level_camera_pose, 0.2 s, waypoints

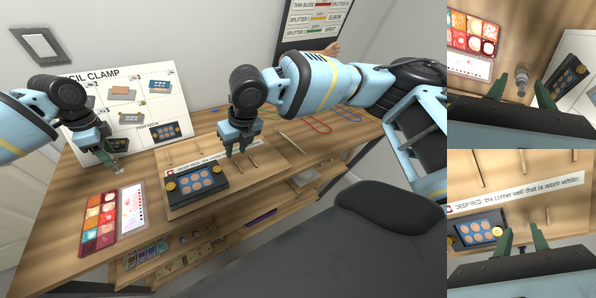R 37 339 317, -5 99 9, 90 0 44, 37. L -367 359 316, -1 100 -2, -48 2 88, 56. Base. Head -24 46. Camera 440, 0 72 69, 100 0 0
R509585329495599509590500544037 L408590329499600498452502588056 B500500500 E500500

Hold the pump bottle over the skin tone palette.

R522585337491598520590500544037 L408596329499600498452501588056
